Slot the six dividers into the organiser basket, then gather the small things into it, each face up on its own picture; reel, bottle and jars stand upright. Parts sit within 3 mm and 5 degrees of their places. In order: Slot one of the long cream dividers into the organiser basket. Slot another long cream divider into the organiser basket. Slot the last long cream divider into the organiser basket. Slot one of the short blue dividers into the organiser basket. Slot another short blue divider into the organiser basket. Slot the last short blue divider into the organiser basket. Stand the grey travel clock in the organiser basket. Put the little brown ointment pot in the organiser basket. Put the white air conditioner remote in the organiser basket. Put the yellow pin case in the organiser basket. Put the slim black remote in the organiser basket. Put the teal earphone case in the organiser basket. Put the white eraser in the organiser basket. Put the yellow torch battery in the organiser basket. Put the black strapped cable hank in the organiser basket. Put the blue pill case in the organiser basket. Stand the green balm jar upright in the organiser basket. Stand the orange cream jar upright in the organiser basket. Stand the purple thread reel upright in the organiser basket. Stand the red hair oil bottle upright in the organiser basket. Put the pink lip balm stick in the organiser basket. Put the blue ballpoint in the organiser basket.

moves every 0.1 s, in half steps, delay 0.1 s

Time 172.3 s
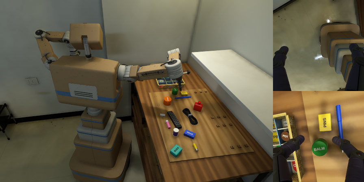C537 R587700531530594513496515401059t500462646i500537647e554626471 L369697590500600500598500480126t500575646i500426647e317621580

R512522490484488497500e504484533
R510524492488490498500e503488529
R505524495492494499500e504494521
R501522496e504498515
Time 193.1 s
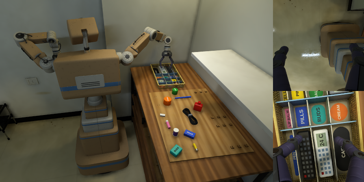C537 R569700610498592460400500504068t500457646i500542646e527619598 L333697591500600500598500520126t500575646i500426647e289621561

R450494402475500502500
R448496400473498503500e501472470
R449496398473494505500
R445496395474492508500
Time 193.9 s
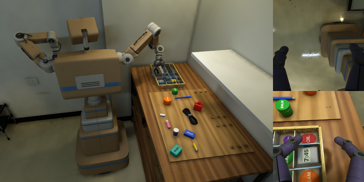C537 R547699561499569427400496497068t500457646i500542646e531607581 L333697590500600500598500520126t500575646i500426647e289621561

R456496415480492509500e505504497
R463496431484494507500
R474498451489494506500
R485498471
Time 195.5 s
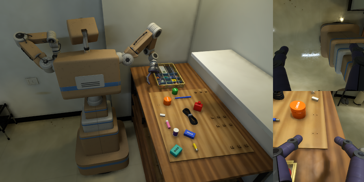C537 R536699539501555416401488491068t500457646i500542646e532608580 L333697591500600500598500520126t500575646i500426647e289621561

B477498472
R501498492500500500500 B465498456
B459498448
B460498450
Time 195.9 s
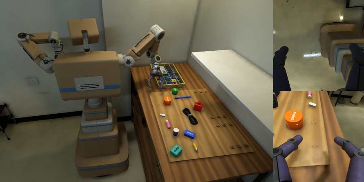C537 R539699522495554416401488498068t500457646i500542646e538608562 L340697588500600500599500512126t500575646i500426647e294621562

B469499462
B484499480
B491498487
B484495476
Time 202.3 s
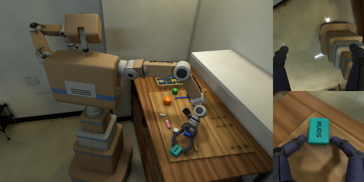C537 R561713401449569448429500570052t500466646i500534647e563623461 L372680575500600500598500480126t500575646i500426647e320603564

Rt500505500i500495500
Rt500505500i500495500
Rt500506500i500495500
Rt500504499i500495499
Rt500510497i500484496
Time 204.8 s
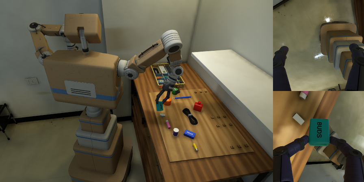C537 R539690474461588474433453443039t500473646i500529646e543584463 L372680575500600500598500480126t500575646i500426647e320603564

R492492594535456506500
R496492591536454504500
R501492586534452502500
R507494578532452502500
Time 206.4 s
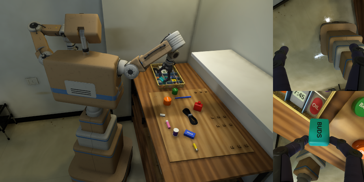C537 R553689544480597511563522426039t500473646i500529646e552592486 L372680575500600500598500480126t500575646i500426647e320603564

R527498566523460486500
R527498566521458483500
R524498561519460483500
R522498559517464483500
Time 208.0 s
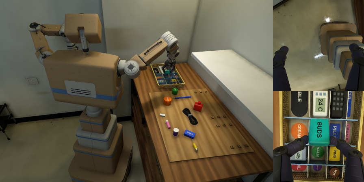C537 R569699586495593537599500512039t500473646i500529646e549602515 L372680575500600500598500480126t500575646i500426647e320603564

hold
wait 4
R498494498
hold
hold
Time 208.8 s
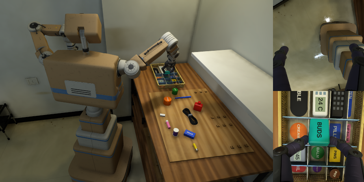C537 R569700586495593538599500512039t500473646i500529646e549603515 L372680575500600500598500480126t500575646i500426647e320603564

hold
R498512498502500500500
R496528499504502501500
R496534499
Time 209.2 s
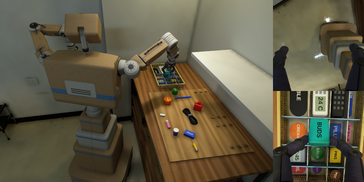C537 R569702586495592538599500512039t500473646i500529646e550604515 L372680575500600500598500480126t500575646i500426647e320603564

R498530500
R498522502
R498512500
R498502498
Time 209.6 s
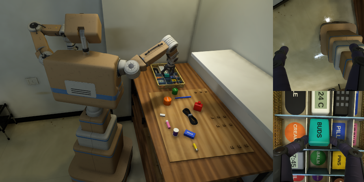C537 R569709587495592539599500512039t500473646i500529646e551609517 L372680575500600500598500480126t500575646i500426647e320603564

R498498498
hold
hold
Rt500510498i500484496
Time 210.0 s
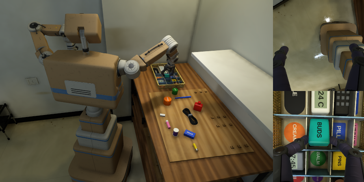C537 R569709587495592539599500511039t500473646i500529646e551609517 L372680575500600500598500480126t500575646i500426647e320603564

Rt500499500i500499500
Rt500498500i500502500
Rt500497500i500504500
Rt500498500i500504500
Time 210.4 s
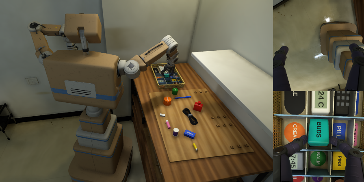C537 R569709587495592539599500512043t500470646i500529646e551609517 L372680575500600500598500480126t500575646i500426647e320603564

R498498498i500504500
Ri500504500
Ri500505501
Ri500505501
Ri500506501
R500492498
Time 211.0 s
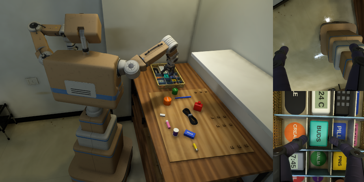C537 R569709587495592539599500512045t500469646i500531646e551609517 L371680575500600500598500480126t500575646i500426647e320603564

R500484498i500506501
R498482498t500499499i500502500
Rt500498500i500498500
hold
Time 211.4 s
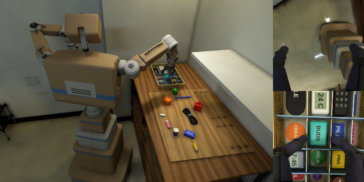C537 R569707587495592539599500511051t500468646i500536647e551608517 L372680575500600500598500480126t500575646i500426647e320603564

hold
hold
R497482493498502500500t500501500i500499500
R495468485498506502500t500507499i500490498
R491464470495512507500t500504500i500495500
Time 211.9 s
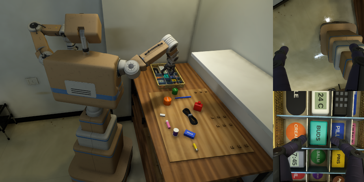C537 R569706586496592538599500511050t500467646i500534647e550607516 L372680575500600500598500480126t500575646i500426647e320603564

R488468451490520510500t500508499i500489498
R482470426487532516500t500500501i500500501
R478474407482540519500t500499500
R474478392478546521500i500504501
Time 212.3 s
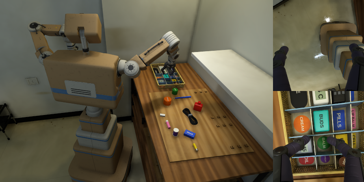C537 R567699576494594534600508495034t500474646i500525646e551600508 L372680575500600500598500480126t500575646i500426647e320603564

R474482384476548520500
R474486380475548518500
R473490377475550518500
R473492377477552516500
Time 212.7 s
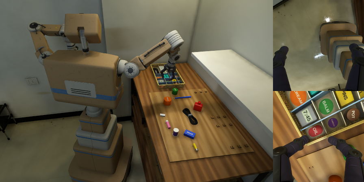C537 R562696551490597521590518459041t500471646i500528647e553593492 L372680575500600500598500480126t500575646i500426647e320603564

R473496377478552512500
R474500380478550510500
R474502380480552511500
R476506384482552509500
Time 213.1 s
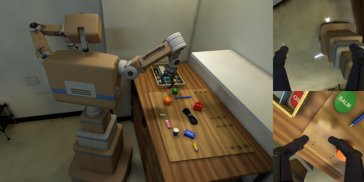C537 R556696525486598510565517426041t500471646i500529647e552591474 L372680575500600500598500480126t500575646i500426647e320603564

R477508388484550507500e475484447
R477512390487550506500e470484450
R478514393487548506500
R478516395489546506500
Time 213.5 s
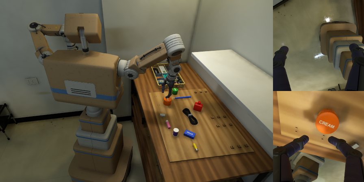C537 R552698500483598506530511405041t500471646i500529647e546588460 L372680575500600500598500480126t500575646i500426647e320603564

R479518397489548504500
R480520407489544504500
R484522420491536505500
R486522441493526503500
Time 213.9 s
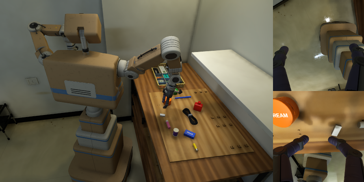C537 R548703478481598505495504400041t500471646i500529647e540587450 L372680575500600500598500480126t500575646i500426647e320603564

R491520458496518501500
R494520475496512501500
R496520487
R499512496
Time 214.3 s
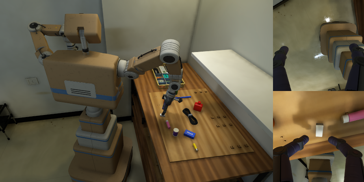C537 R546708468480598504480500402041t500471646i500529647e540590446 L372680575500600500598500480126t500575646i500426647e320603564

hold
hold
hold
R498512500500500498500t500504500i500495500
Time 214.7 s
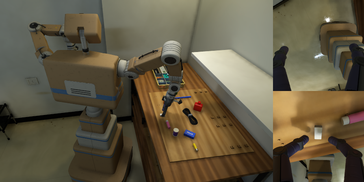C537 R546710468480598504479500402041t500471646i500529647e541591446 L372680575500600500598500480126t500575646i500426647e320603564

R498524502
R498522500t500504500i500495500
R500516500t500504500i500495500
R498508500t500504500i500495500
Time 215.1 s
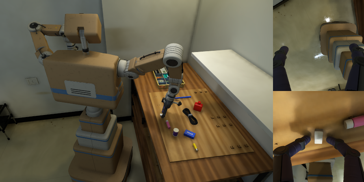C537 R546714468481598504479500402032t500475646i500524647e544594446 L372680575500600500598500480126t500575646i500426647e320603564

R498500498t500504500i500495500
Rt500504500i500495500
Rt500504500i500495500
Rt500504500i500495500
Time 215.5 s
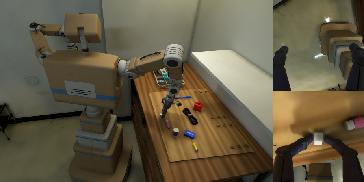C537 R546715468481598504479500402022t500480646i500519647e545595446 L372680575500600500598500480126t500575646i500426647e320603564

Rt500504500i500495500
Rt500504500i500495500
Rt500502500i500498500
Rt500502499i500495498
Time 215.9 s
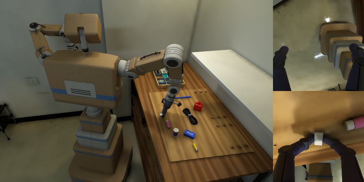C537 R546715468481598504479500402015t500484646i500516647e545595446 L372680575500600500598500480126t500575646i500426647e320603564

Rt500505498i500490496
Rt500508496i500486494
Rt500508497i500488495
Ri500490496
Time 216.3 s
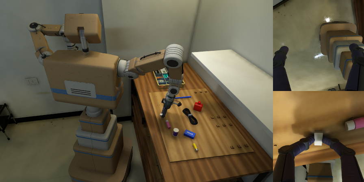C537 R546715468481598504479500402013t500485645i500514646e545595446 L372680575500600500598500480126t500575646i500426647e320603564

Rt500504499i500494498
Rt500503499i500495499
R498494500
R498480500
R499464504i500494498
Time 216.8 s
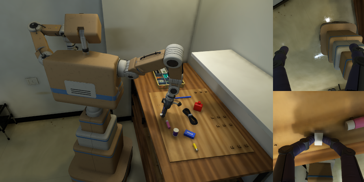C537 R546715469481598504479500402014t500484646i500515647e545595446 L372680575500600500598500480126t500575646i500426647e320603564

R501458518498504500500
R502460533496510499500
R505462554496516499500
R508462570494522499500
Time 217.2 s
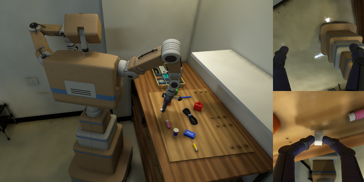C537 R547706474482598503474498403014t500484646i500515647e541589448 L372680575500600500598500480126t500575646i500426647e320603564

R507466578494524499500
R508470585494524499500
R509472587494526499500
R510474585494526499500t500504499i500493498
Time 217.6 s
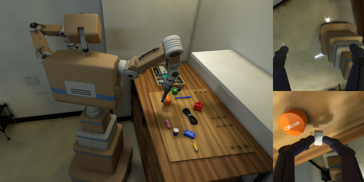C537 R549699492483599501458493410014t500484646i500515647e544587456 L372680575500600500598500480126t500575646i500426647e320603564

R511476587494526497500t500503499i500494498
R513478586494526497500t500504499
R519480589496528497500t500504499
R525482592496530497500i500493497
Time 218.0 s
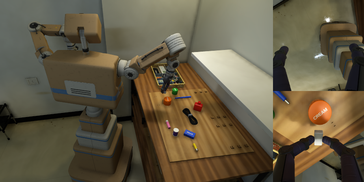C537 R552695512485599498440490421014t500484646i500515647e549589468 L372680575500600500598500480126t500575646i500426647e320603564

R534484595499532496500i500494498e513508579
R544486597501534494500
R555490593503536494500
R566496585505538495500t500505498i500493497
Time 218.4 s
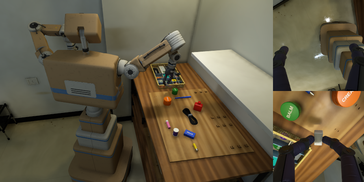C537 R560692533487599500422490438014t500484646i500514647e552591484 L372680575500600500598500480126t500575646i500426647e320603564

R574502574507538493500t500506498i500491497
R580508563511534494500t500507497i500490496
R589512558513536494500t500508497i500489496
R590516552513534494500i500488495
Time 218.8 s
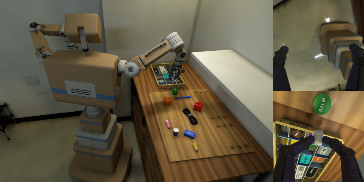C537 R577694549491599508408495462013t500485646i500514646e554597498 L372680575500600500598500480126t500575646i500426647e320603564

R580518544513530494500t500508497
R567520536511526496500
R550518527509520495500
R535518520509512495500
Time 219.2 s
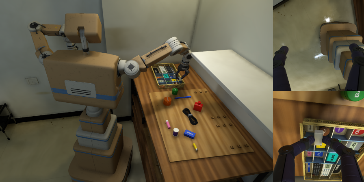C537 R593699559495599516401498483013t500485646i500514646e556608507 L372680575500600500598500480126t500575646i500426647e320603564

R521518510507506497500
R510518502502504498500t500507497i500489496
R502510500t500504499i500493498
Rt500503499i500495499
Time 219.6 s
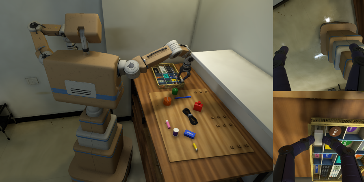C537 R597704562497598519401499488013t500485646i500514646e557614509 L372680575500600500598500480126t500575646i500426647e320603564

hold
Ri500495498
Rt500503499
R496502499i500495498
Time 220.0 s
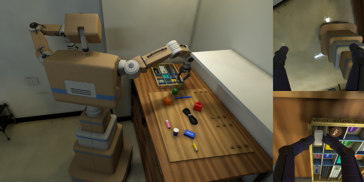C537 R597704562497598520401500488014t500484646i500515647e557614510 L372680575500600500598500480126t500575646i500426647e320603564

R496508501500498498500
R496508499
R496502497500500500500
R496498497t500502499i500496499
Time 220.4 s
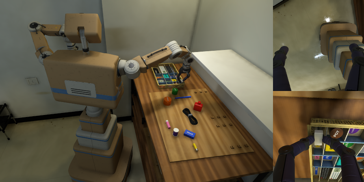C537 R597706562498598520401500487014t500484646i500515647e557615510 L372680575500600500598500480126t500575646i500426647e320603564

Ri500497499
hold
hold
Rt500501500i500499500
Rt500500501i500499500
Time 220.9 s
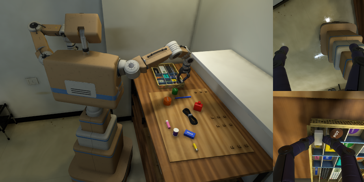C537 R597706562498598520401500487015t500484646i500515647e557615510 L372680575500600500598500480126t500575646i500426647e320603564

Rt500498500i500502500
Rt500496500i500504500
hold
Rt500498500i500503500
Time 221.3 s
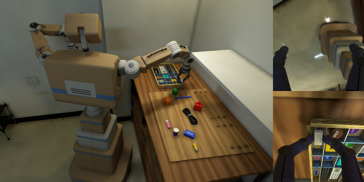C537 R597706562498598520401500487018t500482646i500517647e557615510 L372680575500600500598500480126t500575646i500426647e320603564

hold
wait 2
R498492498
hold
hold
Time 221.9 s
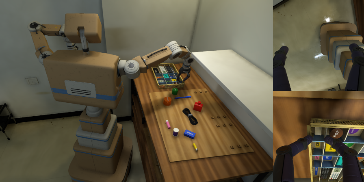C537 R597706562498598520401500487023t500480646i500520647e557615510 L372680575500600500598500480126t500575646i500426647e320603564

hold
R495482491498500498500t500493500i500507500
R493468483495498493500
R490468464490498488500
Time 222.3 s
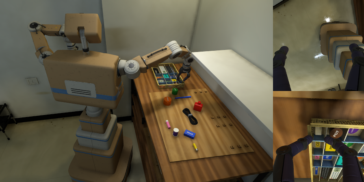C537 R597705562498598519401501487025t500478646i500521647e557614509 L372680575500600500598500480126t500575646i500426647e320603564

R487476445483498483500
R484484428478496476500
R483488414473496471500
R481490401469498468500
